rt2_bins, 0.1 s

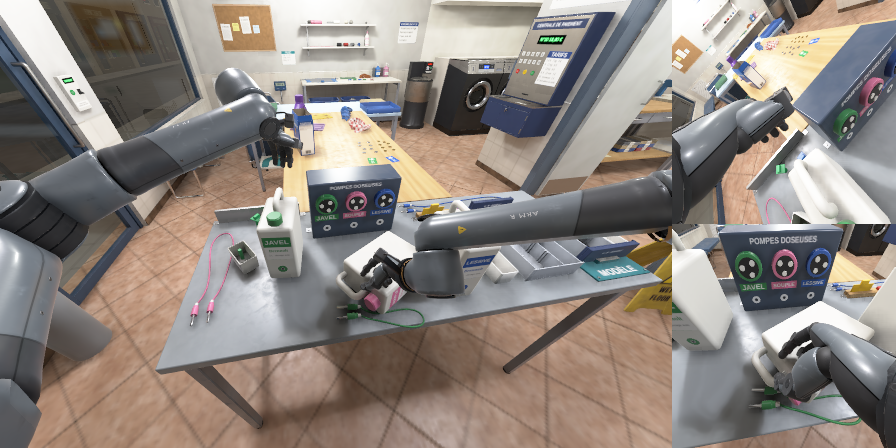R 477 -58 993, -2 56 -83, 96 -23 -17, 9, tips 18 36 120, 26 79 125, 6 44 73, -13 41 65. L 709 176 1183, -1 1 -100, -100 8 1, 0, tips 58 -90 67, 27 -87 125, 6 -88 125, -16 -88 121. Base. Camera 138 -1 1459, 77 4 -64, 4 -100 0

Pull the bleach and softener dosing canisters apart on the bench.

0 129 129 145 120 121 124 206 126 114 134 129 143 132 128 128 129 128 128 129 128 129 114 128 127 137 255 128 128 128 128 128 128 128 128 128 128 128 128 128 128 128
